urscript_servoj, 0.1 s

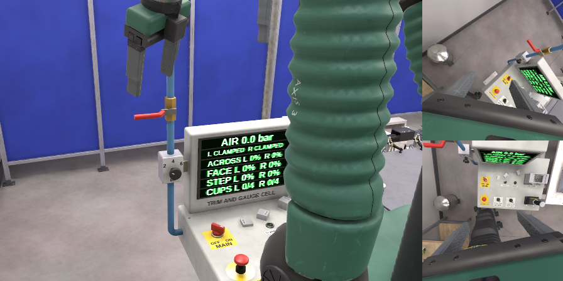R joints -2 22 -1 45 0 113 1, 484 -188 621, 0 0 -100, 0 -100 0, 110. L joints -2 -3 4 94 3 66 26, 493 144 561, 39 -8 -92, 32 -92 22, 81. Torso joints 817. Camera -123 488 735, 72 -57 -39, -61 -79 4
servoj([-0.0298, 0.3896, -0.0144, 0.7822, 0.0058, 1.9705, 0.0187]) # right
rq_move(0) # right
servoj([-0.0318, -0.0533, 0.0624, 1.6320, 0.0517, 1.1487, 0.4583]) # left
rq_move(67) # left
set_torso([0.817])

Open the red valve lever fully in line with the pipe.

servoj([-0.0298, 0.3888, -0.0144, 0.7835, 0.0058, 1.9695, 0.0187]) # right
servoj([-0.0377, -0.0778, 0.0767, 1.7813, 0.0659, 0.8890, 0.5716]) # left
rq_move(81) # left
